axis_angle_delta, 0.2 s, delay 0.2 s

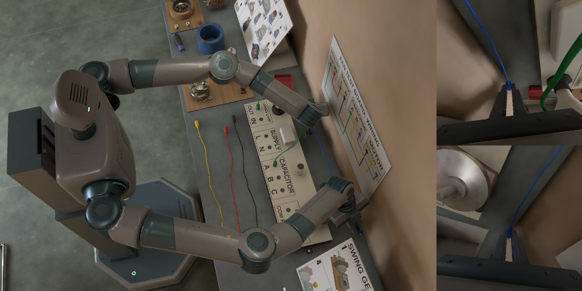R 837 -355 68, 30 -29 -91, 90 39 17, 12. L 833 161 70, 28 58 -76, -96 24 -17, 13. Base. Camera 405 -684 1555, 2 45 -89, 98 -20 -8

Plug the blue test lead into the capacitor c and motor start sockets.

right position: -0.6 0.1 10.5; rotation: 0.91 0.38 -0.13 3.8; gripper: 0.0
left position: -0.7 -0.1 10.5; rotation: -0.96 0.26 0.13 4.4; gripper: 0.0
base: 0.0 0.0 0.0
